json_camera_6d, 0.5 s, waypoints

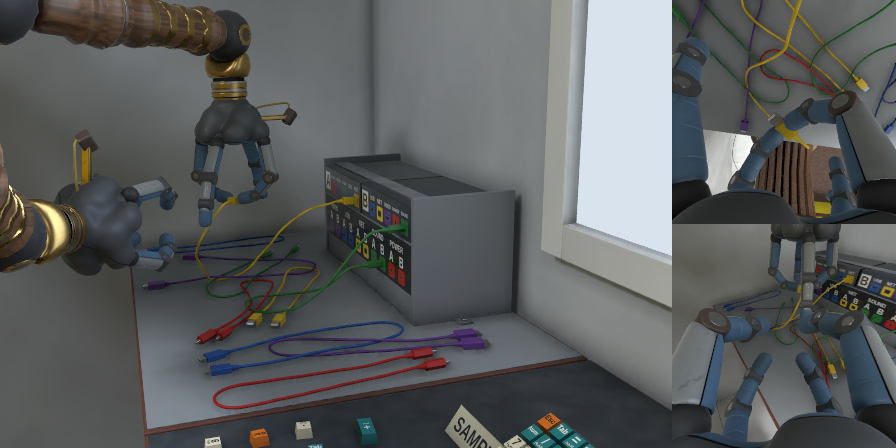R -276 -4 1036, 29 -6 96, 66 73 -16, 54, tips 0 -37 179, 37 0 179, 0 37 179, -38 0 179. L -173 -35 1229, 3 97 23, 96 4 -29, 9, tips 0 14 161, 116 0 177, 0 -15 161, -115 0 177. Base. Camera 1209, -3 -97 -23
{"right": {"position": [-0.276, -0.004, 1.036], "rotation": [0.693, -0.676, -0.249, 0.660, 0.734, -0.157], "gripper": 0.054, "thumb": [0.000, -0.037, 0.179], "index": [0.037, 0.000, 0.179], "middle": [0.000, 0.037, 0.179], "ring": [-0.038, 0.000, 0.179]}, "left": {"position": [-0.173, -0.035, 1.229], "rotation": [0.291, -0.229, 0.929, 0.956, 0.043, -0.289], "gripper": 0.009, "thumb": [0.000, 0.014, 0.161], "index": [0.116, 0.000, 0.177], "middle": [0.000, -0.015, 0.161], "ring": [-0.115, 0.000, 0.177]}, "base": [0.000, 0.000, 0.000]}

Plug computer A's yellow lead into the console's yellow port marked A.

{"right": {"position": [-0.238, -0.028, 1.046], "rotation": [0.693, -0.676, -0.248, 0.660, 0.735, -0.157], "gripper": 0.054, "thumb": [0.000, -0.037, 0.179], "index": [0.038, 0.000, 0.179], "middle": [0.000, 0.037, 0.179], "ring": [-0.037, 0.000, 0.179]}, "left": {"position": [-0.173, -0.035, 1.229], "rotation": [0.292, -0.229, 0.929, 0.956, 0.043, -0.290], "gripper": 0.000, "thumb": [0.000, 0.005, 0.155], "index": [0.115, 0.000, 0.177], "middle": [0.000, -0.002, 0.152], "ring": [-0.115, 0.000, 0.178]}, "base": [0.000, 0.000, 0.000]}
